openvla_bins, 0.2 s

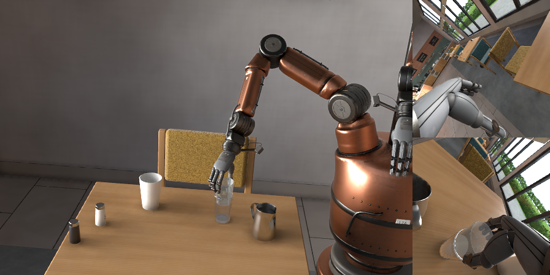R 58 163 1735, -4 92 40, -59 30 -75, 55, tips 13 6 104, 17 74 105, 3 73 105, -10 69 102. L 467 64 1293, -5 92 39, 32 -36 88, 81, tips 13 10 103, 18 -89 104, 3 -89 105, -11 -90 102. Camera 952, 5 -92 -39

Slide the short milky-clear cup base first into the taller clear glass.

128 132 129 128 128 128 126 128 128 128 128 128 128 128 128 128 128 128 128 128 128 128 128 128 128 255 128 128 128 128 128 128 128 128 128 128 128 128
